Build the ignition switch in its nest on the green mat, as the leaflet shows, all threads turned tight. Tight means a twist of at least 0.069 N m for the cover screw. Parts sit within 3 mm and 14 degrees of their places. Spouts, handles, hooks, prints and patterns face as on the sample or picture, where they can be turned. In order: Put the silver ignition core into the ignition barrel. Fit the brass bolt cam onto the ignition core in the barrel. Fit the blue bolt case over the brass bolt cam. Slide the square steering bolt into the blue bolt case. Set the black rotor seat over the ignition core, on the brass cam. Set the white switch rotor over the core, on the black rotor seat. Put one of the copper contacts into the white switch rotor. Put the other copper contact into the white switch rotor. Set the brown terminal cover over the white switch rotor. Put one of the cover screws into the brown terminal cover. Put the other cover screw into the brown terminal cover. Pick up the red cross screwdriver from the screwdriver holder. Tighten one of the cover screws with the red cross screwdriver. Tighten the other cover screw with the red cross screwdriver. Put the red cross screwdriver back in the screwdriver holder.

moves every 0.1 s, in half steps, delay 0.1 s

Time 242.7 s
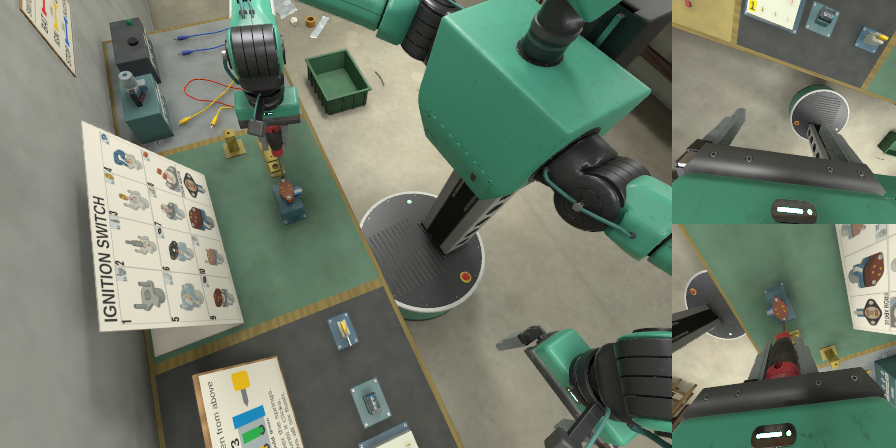C564 R470639364501600501403501475032e460597455 L572630250499600501451499587110e663591241

R502498502500376500500
R502498502500378500500e496514497
R500498502498378500500
R502498502498378500500
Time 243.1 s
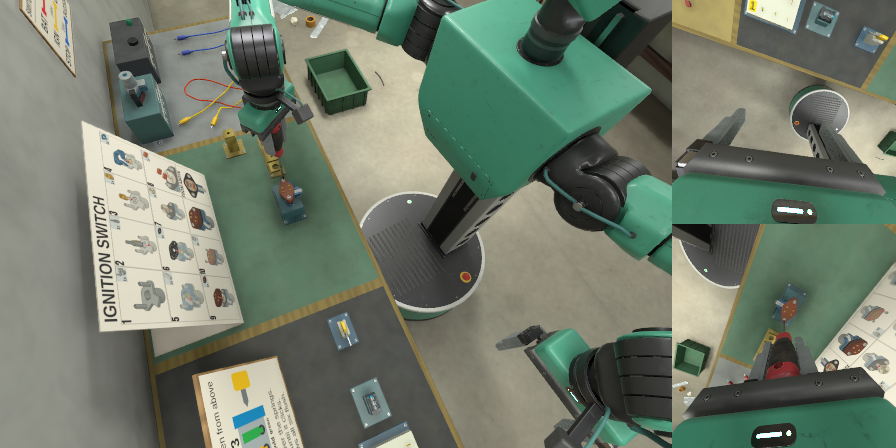C564 R470639364501600501459501409032e459601454 L572630250499600501451499587110e663591241

R502506502500378500500e495522495
R502512502500394502500
R502510502500478500500
R502502502500566500500e501492504
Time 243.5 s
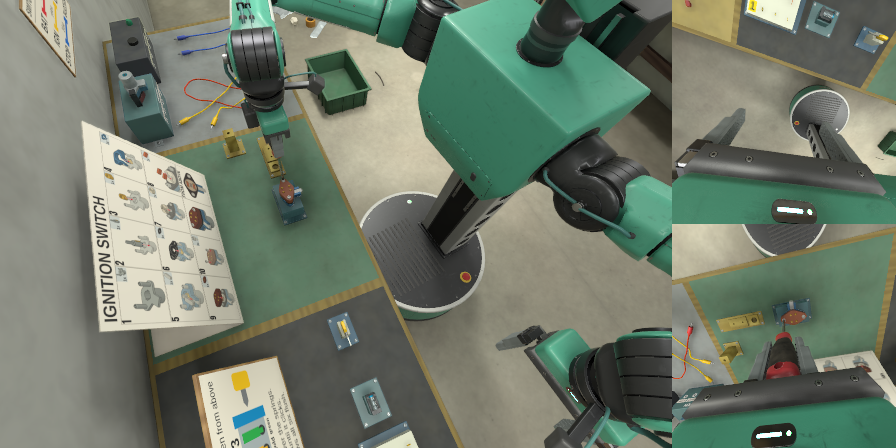C564 R470640364500600501542500409032e459605453 L572630250499600501451499587110e663591241

R502502502500614500500
R502502502500624500500
R502502502500624498500e503484505
R502502502500624498500
